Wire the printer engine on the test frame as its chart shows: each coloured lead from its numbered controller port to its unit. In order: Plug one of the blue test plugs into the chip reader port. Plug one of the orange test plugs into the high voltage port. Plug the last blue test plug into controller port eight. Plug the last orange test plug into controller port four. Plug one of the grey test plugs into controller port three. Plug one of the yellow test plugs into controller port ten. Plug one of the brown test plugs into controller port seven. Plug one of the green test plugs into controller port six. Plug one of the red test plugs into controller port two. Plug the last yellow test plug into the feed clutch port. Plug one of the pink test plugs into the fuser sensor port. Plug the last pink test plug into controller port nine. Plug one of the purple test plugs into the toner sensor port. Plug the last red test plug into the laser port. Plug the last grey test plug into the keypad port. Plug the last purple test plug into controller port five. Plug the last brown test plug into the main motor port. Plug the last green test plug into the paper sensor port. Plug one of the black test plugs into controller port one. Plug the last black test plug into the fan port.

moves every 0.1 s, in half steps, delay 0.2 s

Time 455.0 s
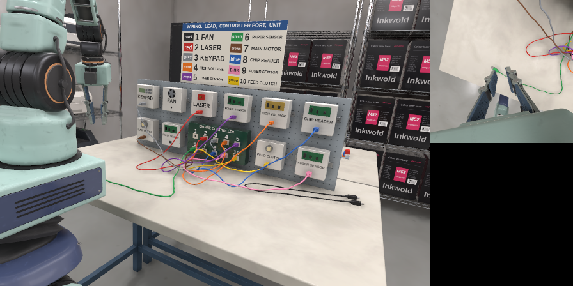C514 R403541485498598517599500514026e419420403

R490540493515474504500
R488550490523462507500
R489556488524456509500
R489558488522454511500
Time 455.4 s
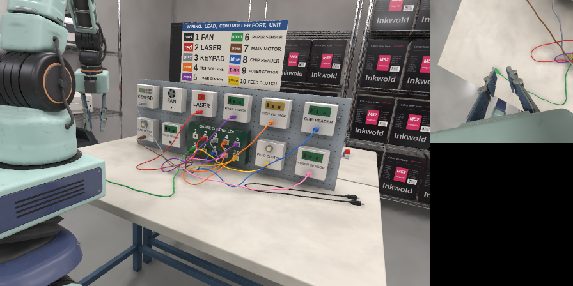C514 R401550483491596527595500532029e420420404

R489560488518454509500
R487558488514454510500
R486550490511458512500
R488546490513464514500
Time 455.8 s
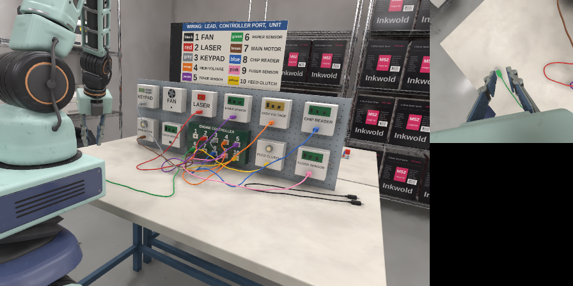C514 R399563481473590534578500563029e439426414

R490540493511478512500
R491530495509492511500
R493518496507498510500
R497508497508500509500
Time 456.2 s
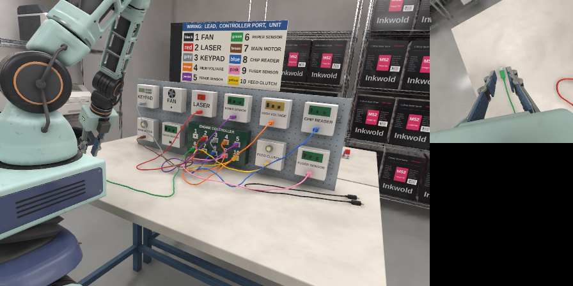C514 R396572479460585535566500575029e459439422

R501504498508500509500
R498500499508500509500e551534490
hold
R500500500501500502500
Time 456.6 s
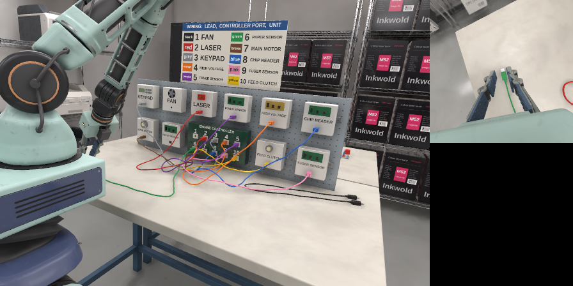C514 R396573479454579540565500576029e470446421

hold
hold
R502510501
R502522499
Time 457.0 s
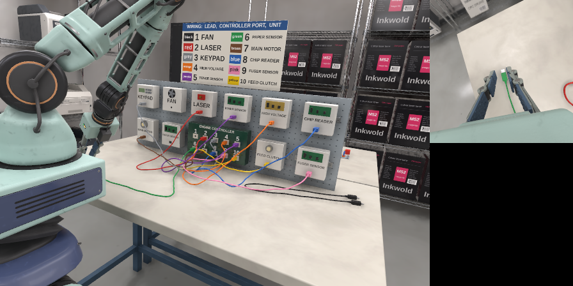C514 R396573479453579540565500576029e471447420

R504536499500502500500
R504544499
R502538499
R500526500
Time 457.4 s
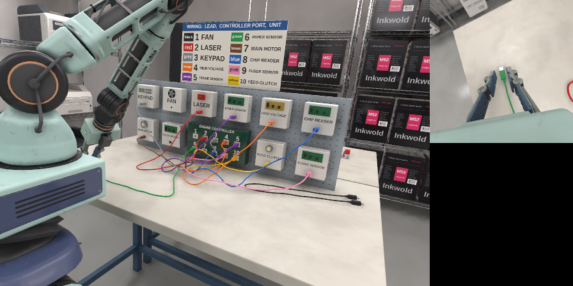C514 R397580479453579541566500575029e474454426

R500512500
hold
hold
hold
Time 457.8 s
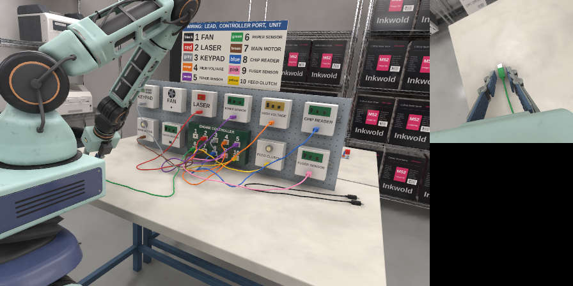C514 R397584479453579541566500575029e475457428

R500500500500500500471
hold
hold
hold
hold
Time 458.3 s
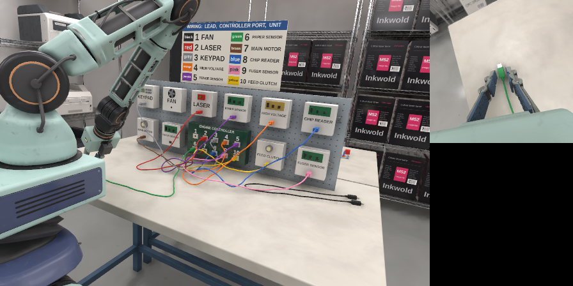C514 R397584479454579541566500575018e475457428

hold
R500496500
R502484501
R504466501498502499500
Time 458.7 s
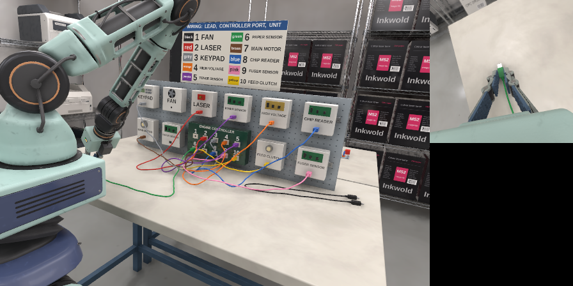C514 R397584479454579541566500575015e475456428

R510442503495506494500
R519424507491516489500
R535428514487532488500
R555442524486548490500
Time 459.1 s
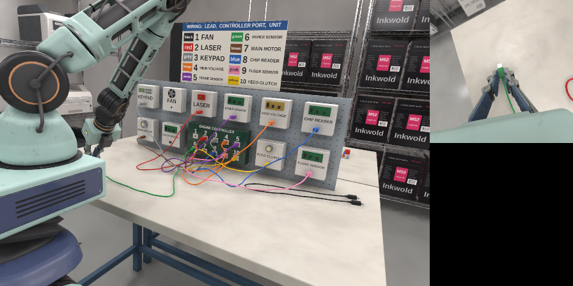C514 R399574479458581540569500572015e464441419

R575468536488556492500
R587490544489560495500
R588502557499560498500
R582506563508560500500
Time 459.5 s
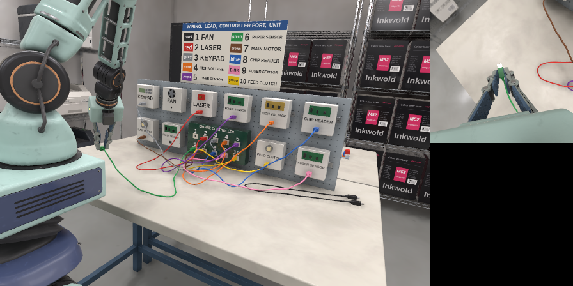C514 R412563485479587544590501543015e444427412

R576508570513560500500
R568510576513558498500e468518553
R564510581512560495500e457524562
R561510582510560495500
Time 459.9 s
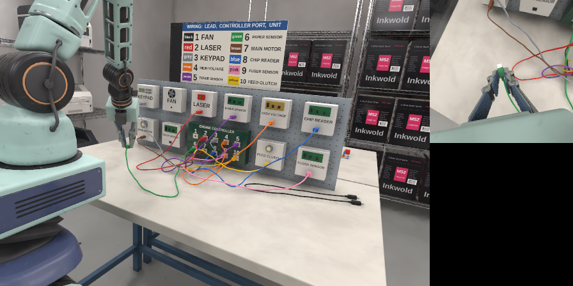C514 R429564500499585553600501499015e438430421

R558510581508554494500
R552508578506546493500
R551508575506530495500
R546508572505512497500
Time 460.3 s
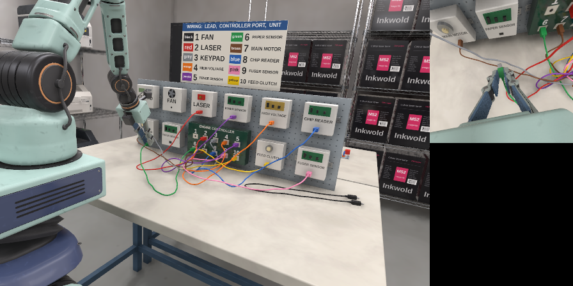C514 R442566518524581554591501458015e426436435

R528514554503502497500
R509520532
R500518515
R498512506
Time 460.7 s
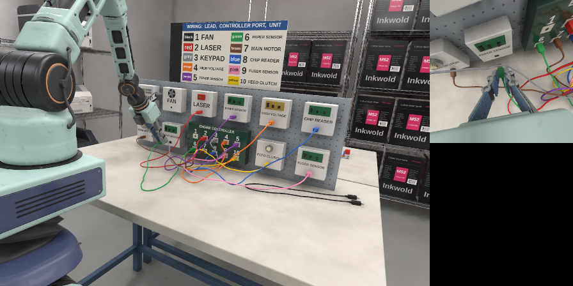C514 R449568531530579553587500450015e425443442

hold
R498502499502500501500
hold
hold
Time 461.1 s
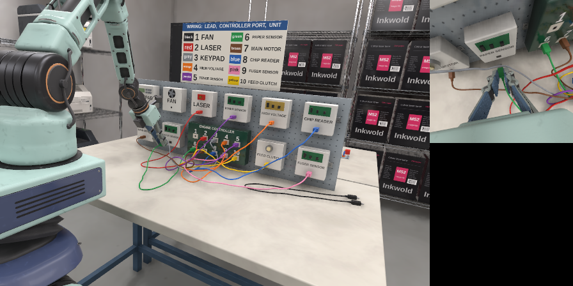C514 R449570533531579554587500450015e426444443

hold
hold
hold
R510498507
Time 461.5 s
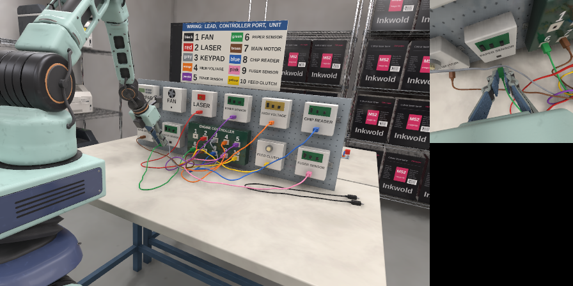C514 R449570533531578554587500450015e426444443

R517496513
R514498515500498500500
R511500514
R507500510e507506504
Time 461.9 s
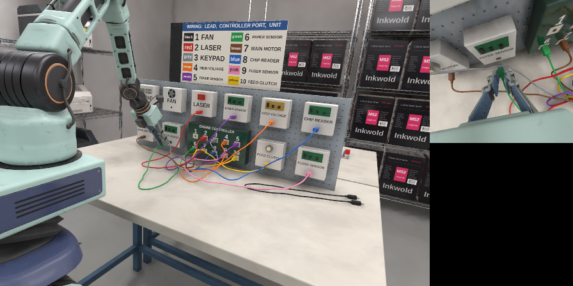C514 R451570535531578554587500450015e426445444

R505498510e508504502
R505500510
R505500510
R505500510
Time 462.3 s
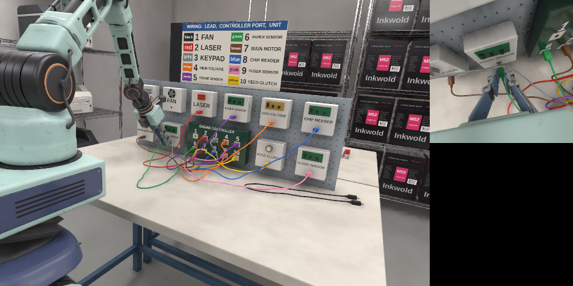C514 R452569537530578554587500451015e427446445

R507500510
R510500515
R511500520
R510500517
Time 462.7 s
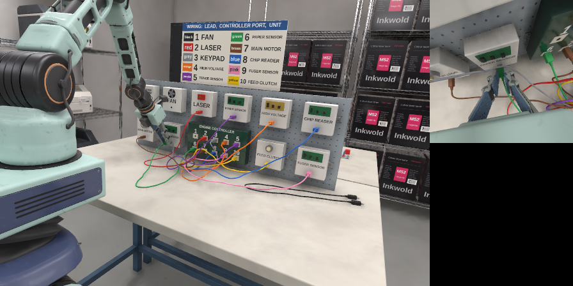C514 R453569538530578554587500451015e427447445

R511502518
R511502518
hold
R505500506
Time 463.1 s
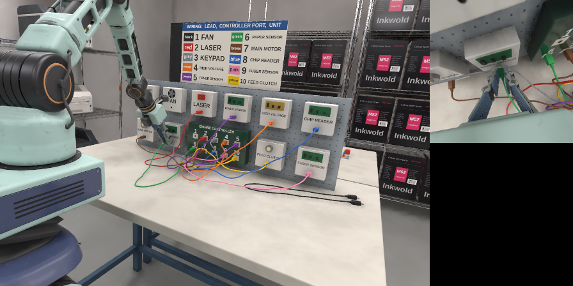C514 R454569540530579554587500451015e427447446

R502500501
R501500498
R499500496
hold
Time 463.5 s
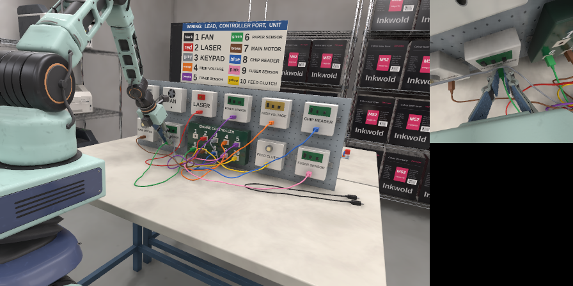C514 R454570540530578554587500451015e427447446

hold
R499500496500502500520
hold
hold
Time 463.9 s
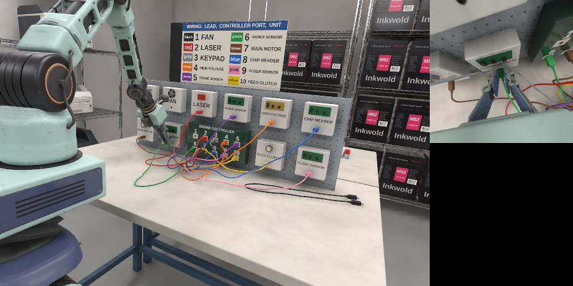C514 R454570540530578555587500451015e427447446

hold
R500500500
R493492488
R484482470
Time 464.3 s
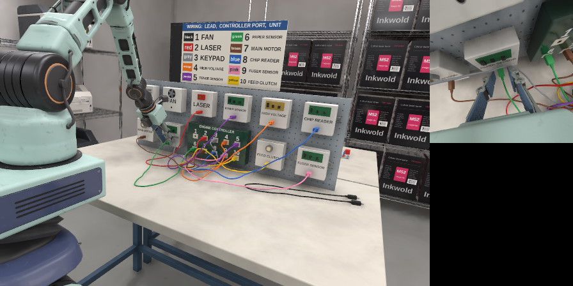C514 R454570539531578554587500450035e427447446

R468470445
R455462425
R449464410498504501500
R444472398493506502500
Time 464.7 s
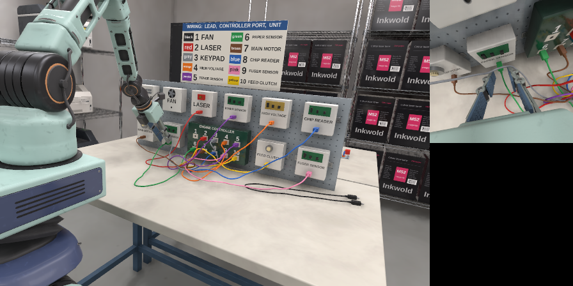C514 R449565531531578555587501450035e425438437

R444480392490510505500
R448486391488514507500
R474488388488516505500
R509486390491516504500
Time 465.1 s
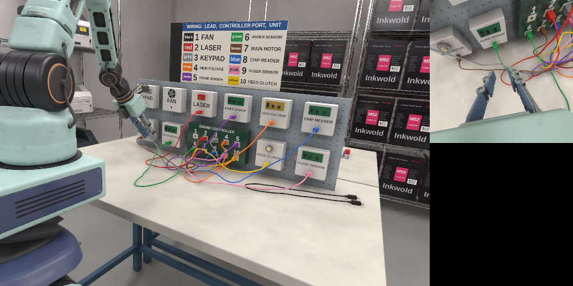C514 R437558509531581550584501446035e419428423

R556484408493516504500
R591484431495516503500
R609486448498516501500
R613484454500516500500
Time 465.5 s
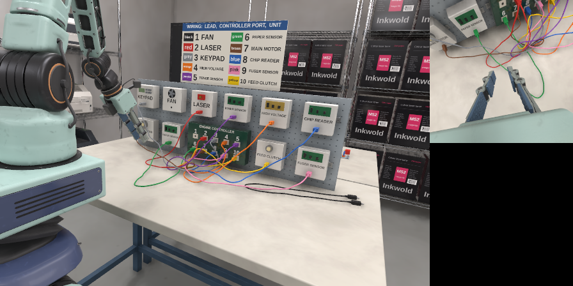C514 R442554487534584542577500436035e420422408

R613482454501516498500
R611482455501516498500
R612482458499516498500
R612482458501516498500
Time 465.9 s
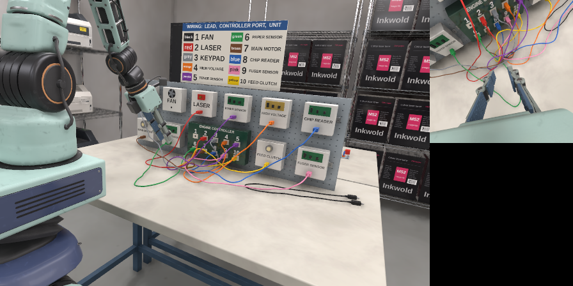C514 R467551477538584538569501428035e425420402

R612482458501516496500
R610482457502514494500
R610480457504514493500
R612478458507516492500
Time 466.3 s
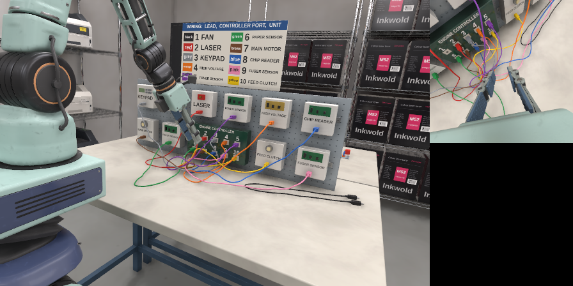C514 R492547467544583534561500420035e430420400

R612478460507516490500
R610480459506516487500
R609480461506514487500
R611478461505514489500
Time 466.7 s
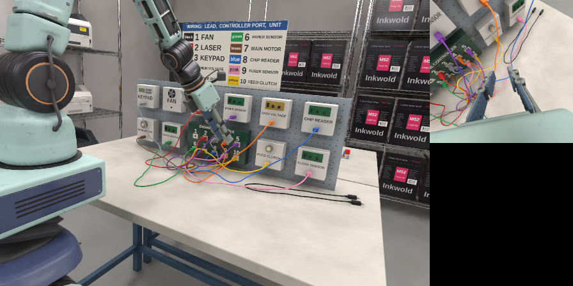C514 R517543458552579532551500414035e437421399

R612478458505516491500
R612478460504516493500
R612480458502516494500
R612484458502514494500
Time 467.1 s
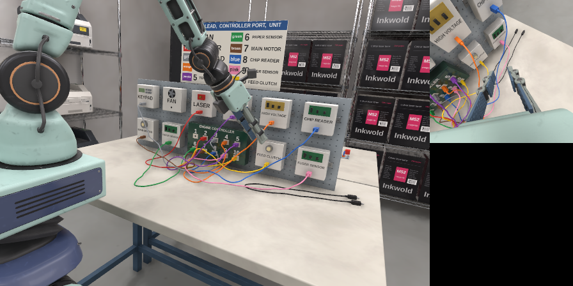C514 R542538449561574528541500409035e447424398

R614492465502514494500
R616504467501516496500
R611526484501514498500
R606550495501512498500
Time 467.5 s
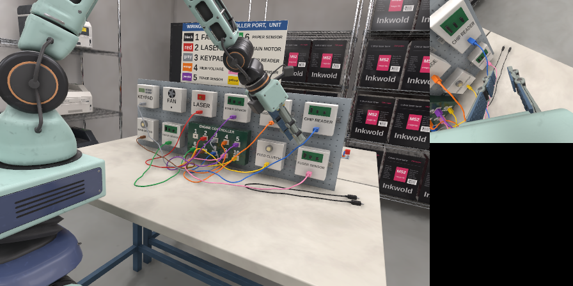C514 R567536440566572522531500405035e458431405

R598570506499510496500
R589580516499508496500
R583584522
R581586522
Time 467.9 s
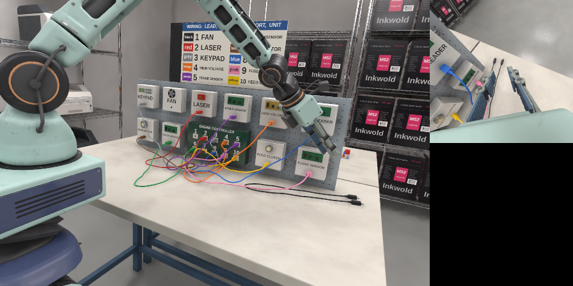C514 R590548439568572516523500403035e475447415

R576582518502500499500
R568572518
R552554515
R536538513
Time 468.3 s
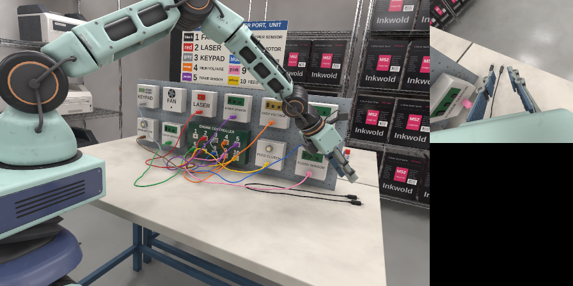C514 R607566442568572515522500402035e488469421

R521522508
R511512505
hold
hold
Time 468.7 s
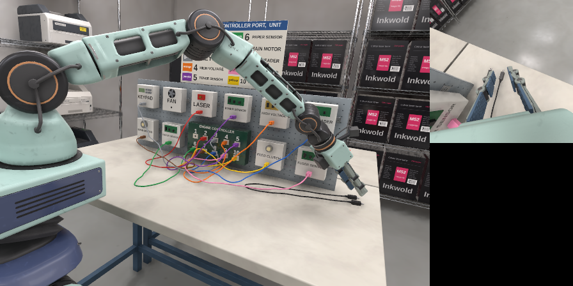C514 R614573444568571515522500402035e492478422

hold
R503510503
R505522506
R506538508
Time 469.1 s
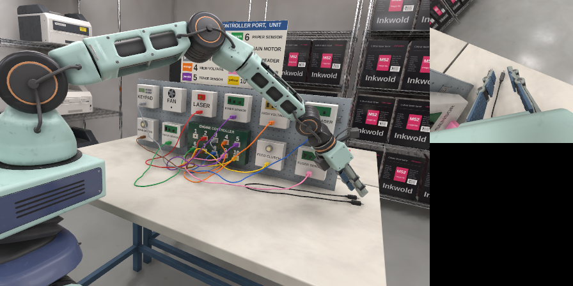C514 R614574445569571516522500402035e492479422

R506544508
R505538506
R501524502
R500510500
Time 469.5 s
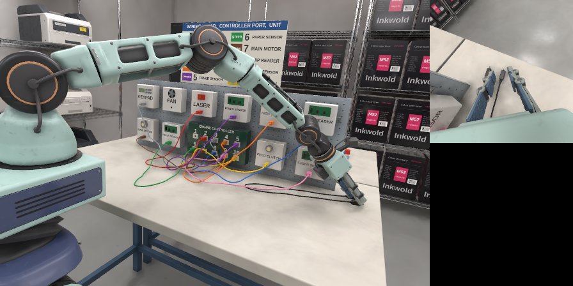C514 R616583446569571515522500402035e494486423

hold
hold
R496502499
R492500500
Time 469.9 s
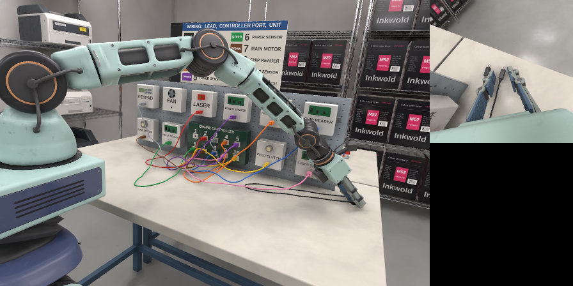C514 R616583446569571515522500402035e494487423

R492498500
hold
hold
hold
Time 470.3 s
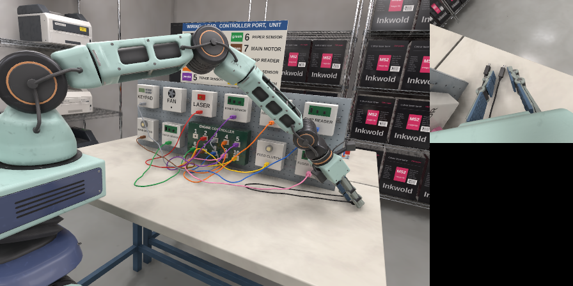C514 R614583446569571515522500402035e494485422

R500500500500500500465
hold
hold
hold
hold
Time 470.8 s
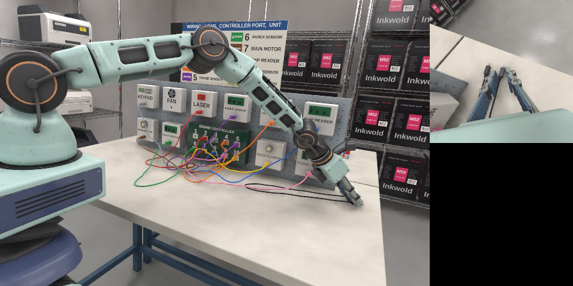C514 R614583446569571515522500402014e494485422

hold
R494494498
R482482497
R465462492
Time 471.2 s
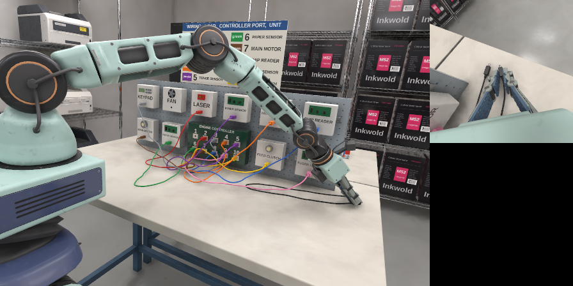C514 R614583446569571515522500402011e494484422

R445444488
R430428484
R423424484
R422422482
